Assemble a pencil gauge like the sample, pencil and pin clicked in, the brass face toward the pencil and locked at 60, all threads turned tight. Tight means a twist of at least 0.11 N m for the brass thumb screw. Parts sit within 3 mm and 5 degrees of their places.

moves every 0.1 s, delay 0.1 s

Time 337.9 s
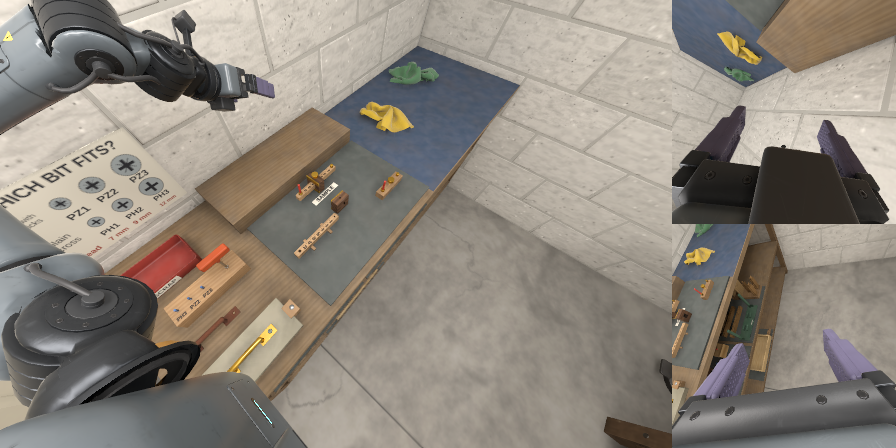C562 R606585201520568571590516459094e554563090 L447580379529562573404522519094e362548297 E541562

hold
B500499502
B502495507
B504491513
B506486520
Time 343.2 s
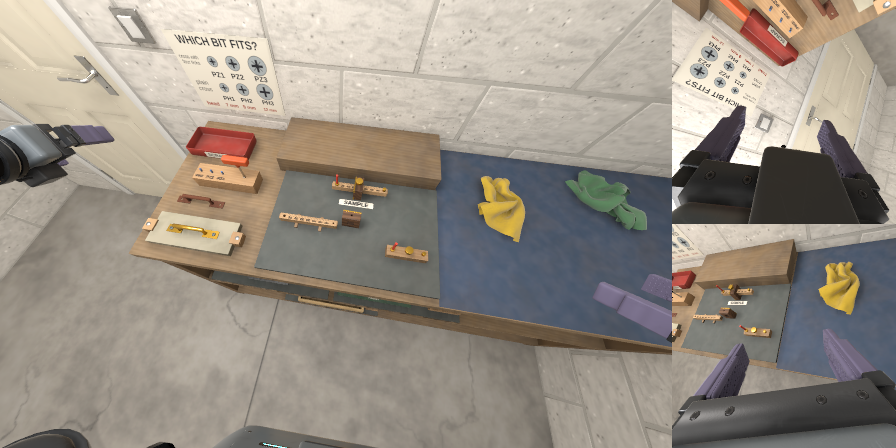C565 R601585278470568567595516527094e632562161 L365579314476562574414522454094e353547196 E501564

hold
hold
hold
hold
hold
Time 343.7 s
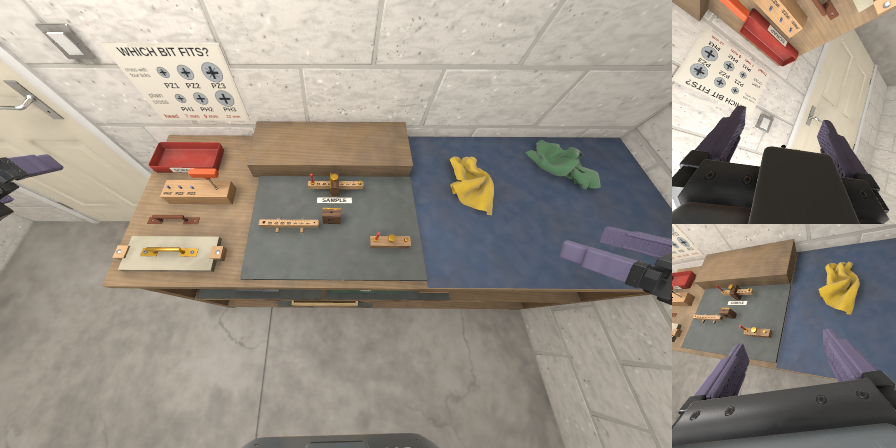C565 R599585283467568566594516531094e635562167 L361579309473562573416522450094e354547190 E499565

hold
R500509500499500498476 L503505501500499499460
R501521499497500497500 L508511502499497497460
R501535499494500495500 L512519503498496495460
R501547499492501492500 L516526505498495494500
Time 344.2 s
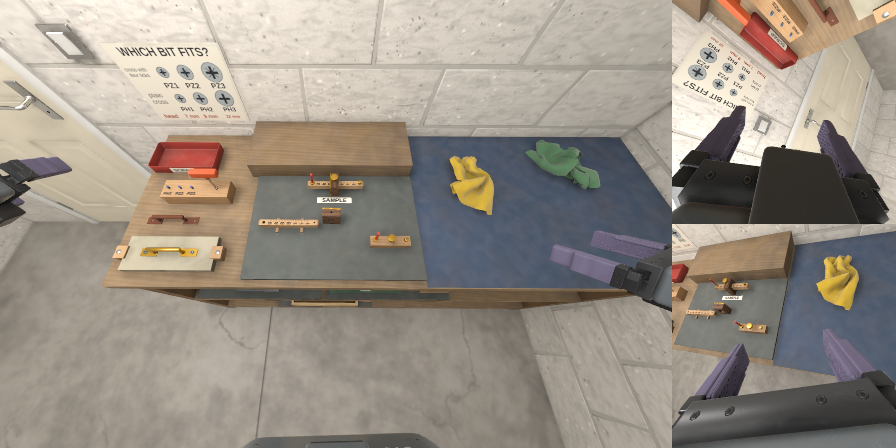C565 R599594283470572563595513530090e636561168 L365584309473565571419525447087e353550194 E499565

R499556499491501491500e508495518 L521532506498493492460
R498558500491501491500e510497525 L524535507498492491471
R495542501493501493500e510498524 L518527505499494493500
R492522503496501496500e508503522 L511517503499496496500
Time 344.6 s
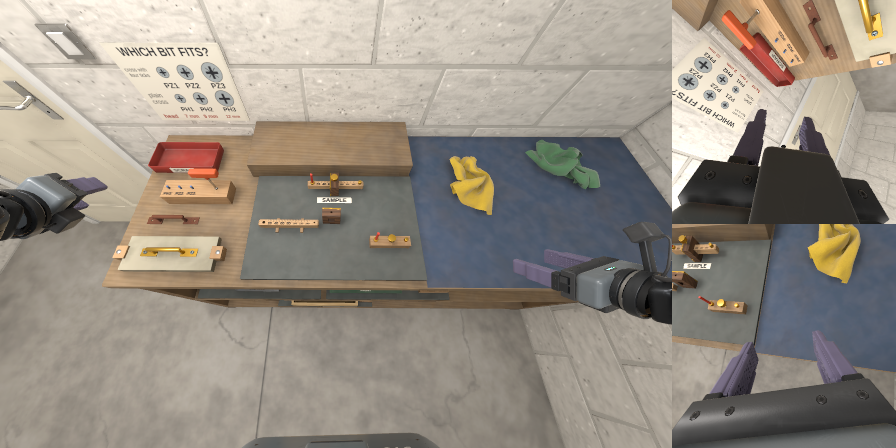C565 R598616283481582553596504528070e639559177 L374597312474569567429533438044e352563206 E499565

R491514503497501498500e508514520 L507512501499497498500
R492513504497501498500e507527522 L508511503500498497500e501510507
R492513504498501498500e506530523 L508511502500498497500e502508507
R491513505498500498500e505523523 L507511502499498497500e503509510
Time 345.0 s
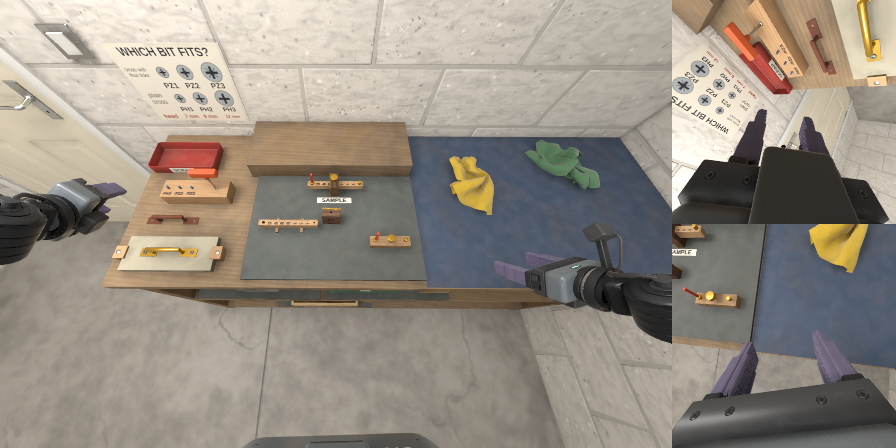C565 R594623284484585550597502526070e643568187 L377602313474571566433536435044e352569211 E499565

R491513504497501498500e504512522 L507511502499498497500e502508509
R492510503e502510520 L506509502500498498500e502505506
R493506503499501499500e501516515 L505508501500498498500e501503505
R493503503e500521515 L504506501e502503503
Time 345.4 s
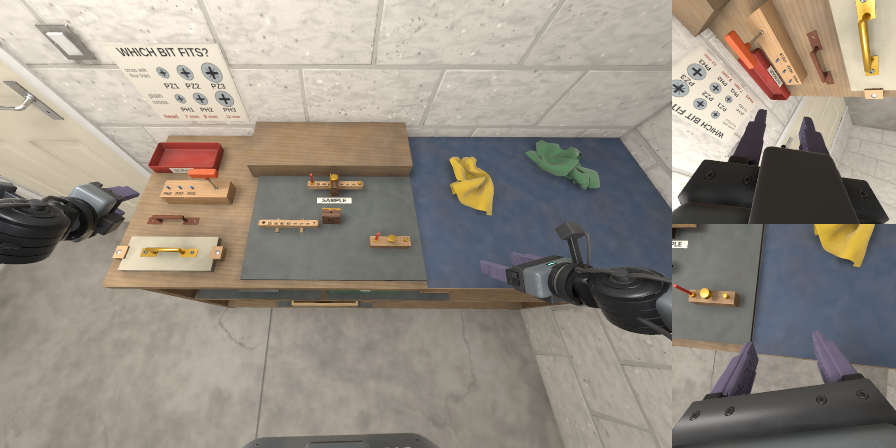C565 R591627286487587548597501525070e644575195 L380606314475572565436538433044e353571214 E499565

R493502504e498519517 L503505501500499499500e502502503
R493502504499501500500e499516516 L504505501500499499500e501502504
R493502503e499512515 L504505501500499498500e502502503
R493502504e499507514 L504506501500499498500e502502502
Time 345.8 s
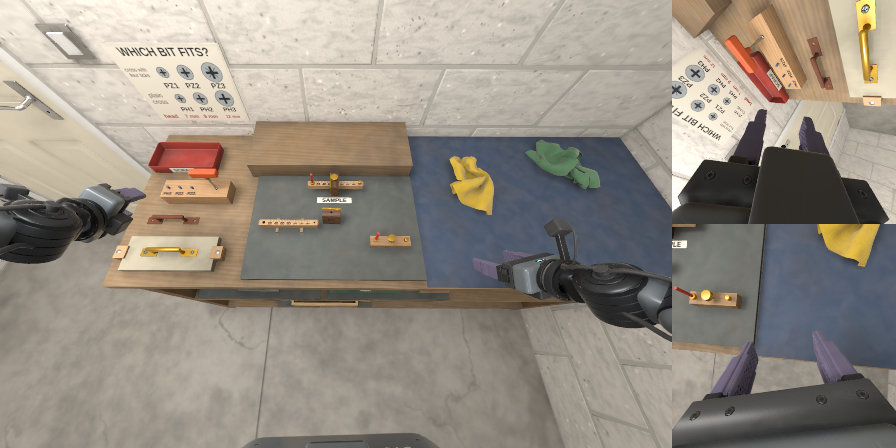C565 R587628288488587547597501524070e643582202 L382609314476573564438539432044e353572216 E499565

R492502503499500499500e500503514 L503506501500499499500e500503504
R493502504e500499514 L504505501500498499500e500502505
R494502504e501492510 L504506501500498498500
R494502503499501500500e503484509 L503506501
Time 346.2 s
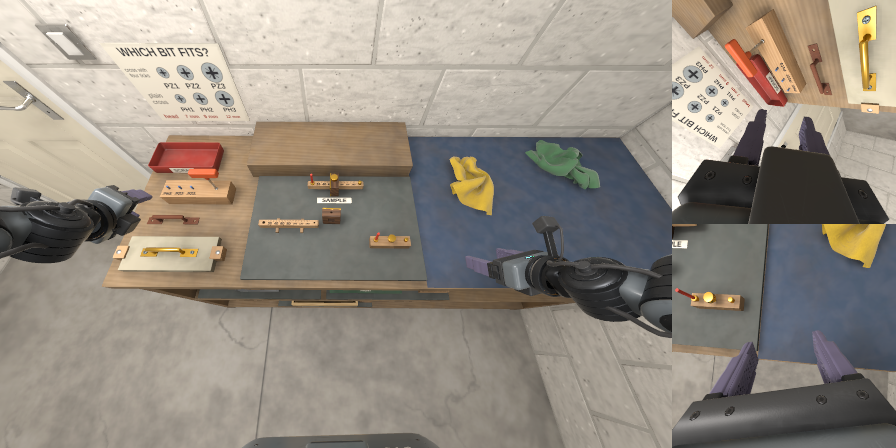C565 R584629289489588547597500523070e643581207 L383612315476573564441541430044e353573217 E499565

R493502503 L503506500500499499500
R493502504 L504505501500499498500
R493502503500501500500 L504505501499499498500
R493502503 L504506501e501501504
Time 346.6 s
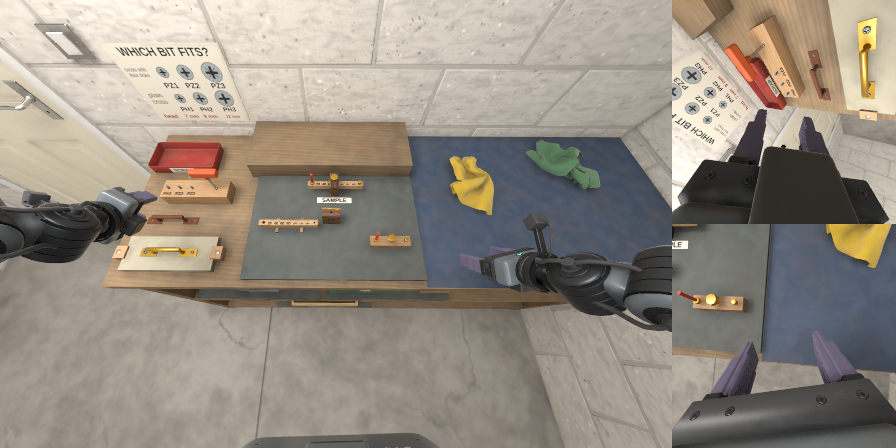C565 R581630291490588546598500522070e644573212 L385614315476574563443541429044e354575219 E499565

R486503507499501500500 L508510503500498497500e501501505
R476504512498502499500e492441543 L513518504500496495500e503504509
R470505515499502499500e482444556 L516522505500494494500e503507513
R464506518499503500500e474458561 L519524506499494492500e507507516
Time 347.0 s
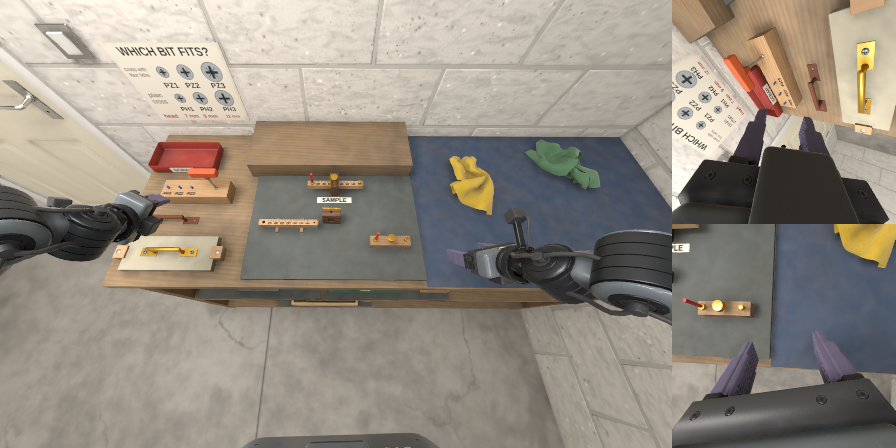C565 R572632295492589545598499519070e640551229 L390621317478576561450545426044e355577223 E499565

R456507522498504500500e464473571 L526530507495493489500e509508525
R447508526497504500500e454489576 L534533508492492486500e514507533
R443508527497504501500e446494571 L538531509488491485500e515502539
R443509525498504501500 L538528507485492483500e517498537
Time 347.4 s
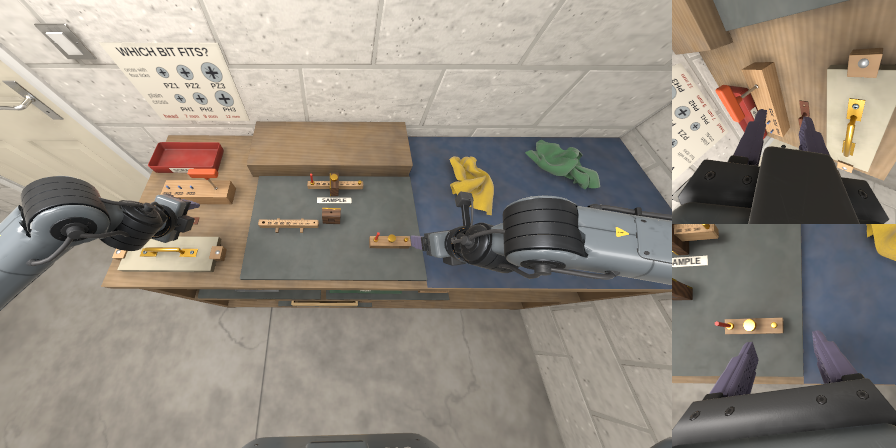C565 R550635306495591542599500513070e620543261 L404635320487586549468543416044e360579237 E499565

R445509526498504500500 L538522507484494482500e517494533
R445509526498505500500 L537518506483495482500e517494530
R445508527498505500500 L536514506483495482500e516494526
R445508527497504500500 L536512505483496481500e516493524
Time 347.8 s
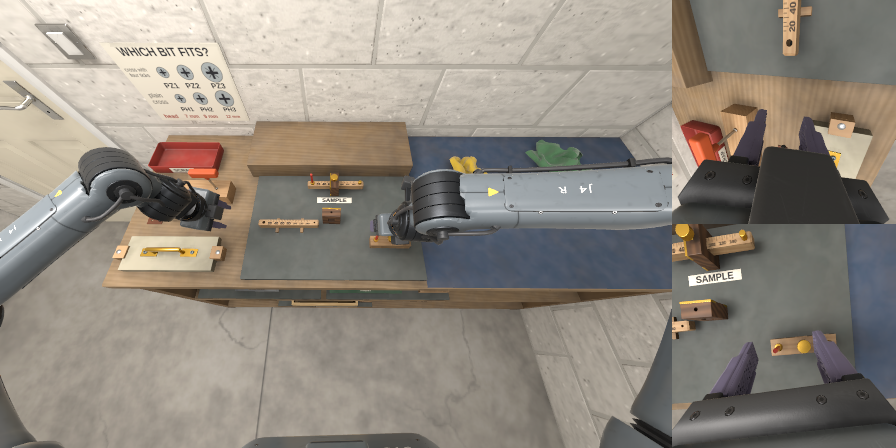C565 R526639318498592539600500505070e592542280 L420644323509596526486527405044e368577250 E499565

R445508526497504500500 L536511505484496480500e515496520
R448508525498504500500 L535509506486496480500e514495518
R452508523499504500500 L531508506488496482500e513497516
R460507520499503500500 L525506505490497485500e511501511
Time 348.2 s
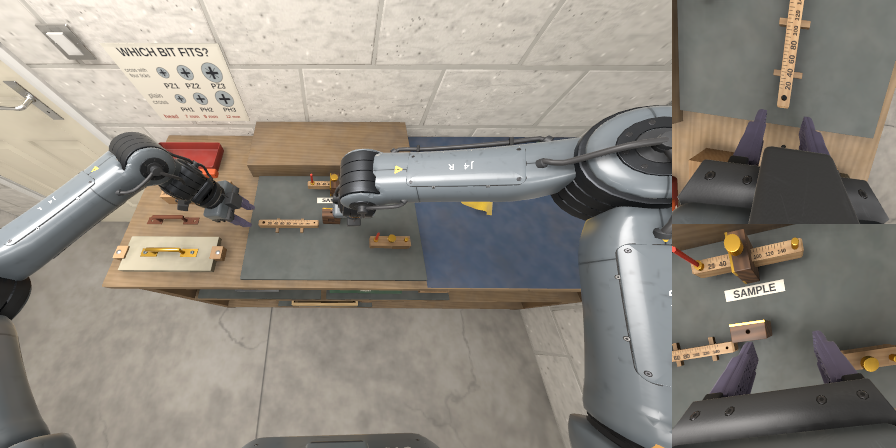C565 R502643329501594535600500499070e566546288 L435648326536593506498507400044e374575259 E499565

R472504514499502500500 L518504503493498488500
R484502509 L512503502496499492500
R493501504500501500500 L506502501
hold
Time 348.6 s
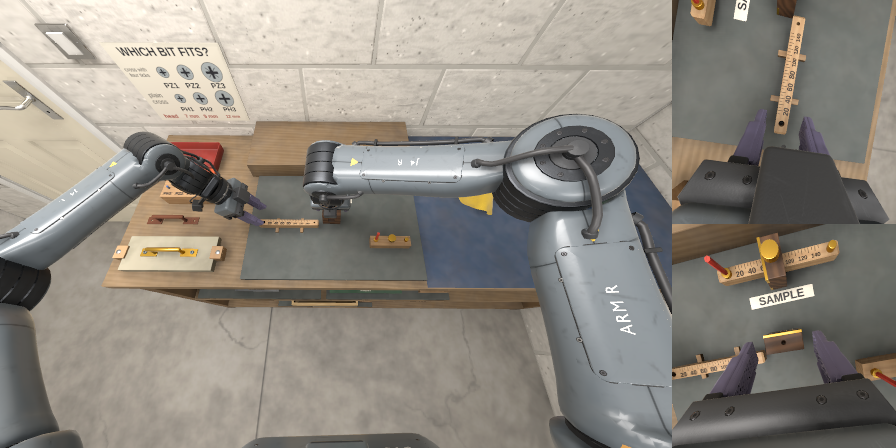C565 R493644333502594534600500496070e556549289 L441649327547588500500500400044e377576262 E499565

hold
hold
hold
R500506501 L499508499
R500514501 L498517499
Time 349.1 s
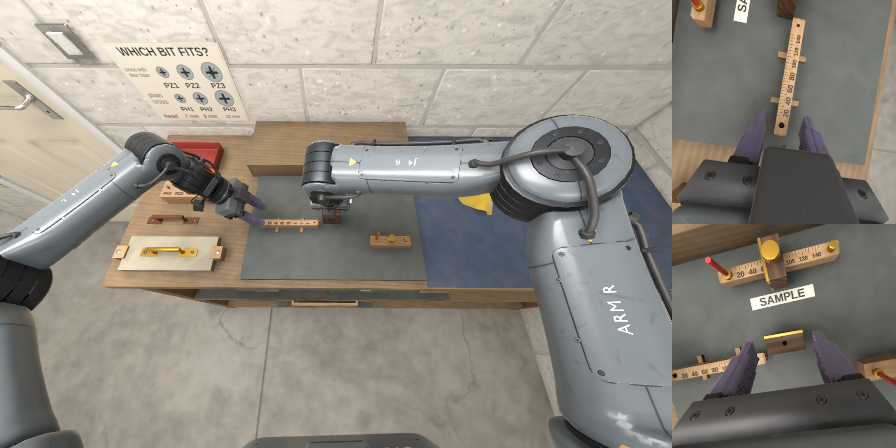C565 R493646333502594534600500496070e556550289 L441652327547588500500500400044e377577261 E499565

R500521500 L499525499
R500524500 L500529500
R500521500 L500525500
R500515499 L499517500
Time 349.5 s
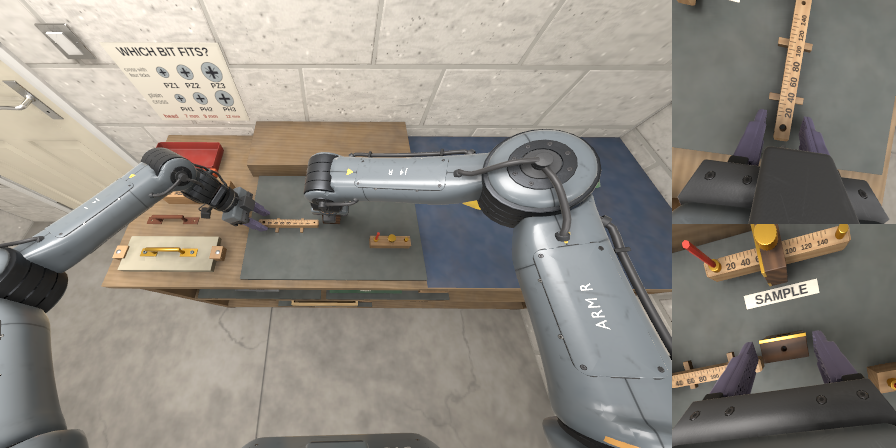C565 R493655333502594534600500496070e554556290 L440662327547588500500500400044e378582262 E499565

R499507500 L500508500
L500503500500499500500
hold
hold
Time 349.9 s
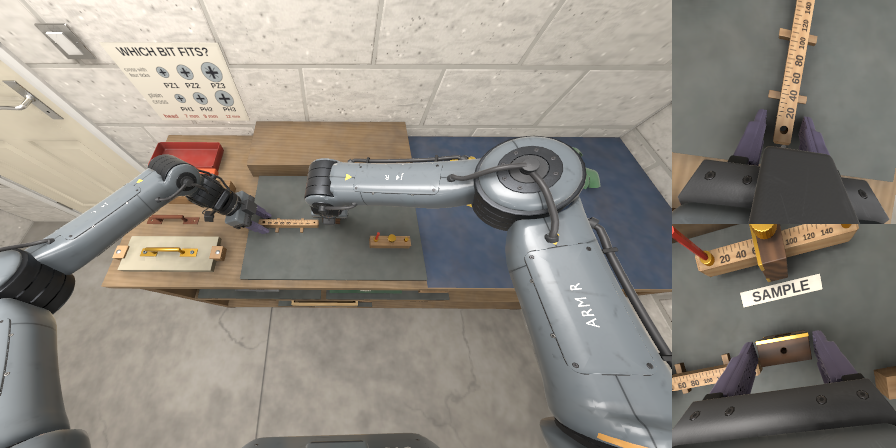C565 R493657333502594534600500496070e554557290 L440664327547588500501500400044e378583262 E499565

R501500500500500501476 L500500500500500500464
hold
hold
hold
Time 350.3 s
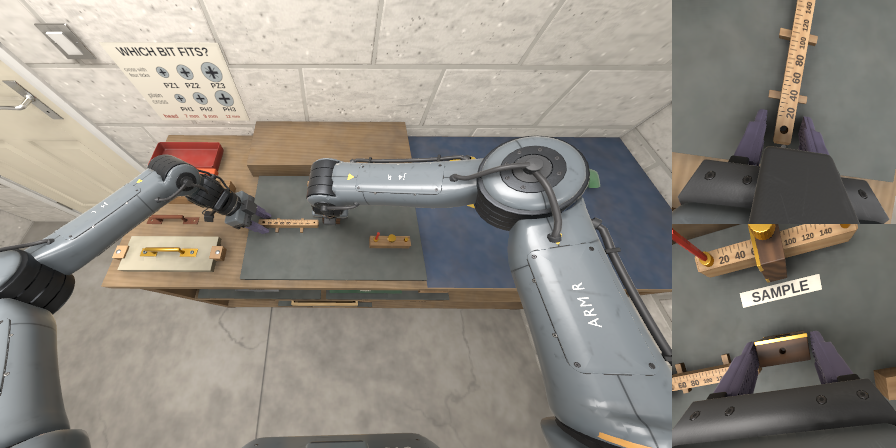C565 R493657333501594534600501496058e555557290 L440664327547588500501500400028e378583262 E499565

hold
hold
R500499500500499500500 L500499500
R500496498500497500500 L500497500
R500492496500493500500 L500494500
